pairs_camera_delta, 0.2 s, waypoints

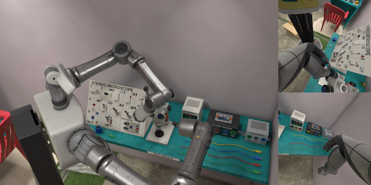R 291 252 1377, 6 78 62, 78 -43 46, 69, tips 12 8 134, 26 94 136, 7 94 135, -11 44 71. L 30 114 1589, 25 11 96, 80 -59 -14, 29, tips 15 -26 134, 26 -70 135, 7 -73 135, -11 -46 60. Base. Camera 1362, -7 -78 -62

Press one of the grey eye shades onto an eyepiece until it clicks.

R: position x=+0 y=+0 z=+0 grip=+1 thumb thumb_x=+0 thumb_y=+0 thumb_z=+0 index index_x=+0 index_y=+0 index_z=+0 middle middle_x=+0 middle_y=+0 middle_z=+0 ring ring_x=+0 ring_y=+0 ring_z=+0 | L: position x=+11 y=+0 z=+0 rotation rx=+0.5 ry=-1.7 rz=-4.4 grip=-15 thumb thumb_x=+1 thumb_y=-18 thumb_z=-5 index index_x=-1 index_y=+9 index_z=-3 middle middle_x=+0 middle_y=+8 middle_z=-2 ring ring_x=+0 ring_y=+1 ring_z=+0 | base forward=+0 left=+0 turn_left=+0.0
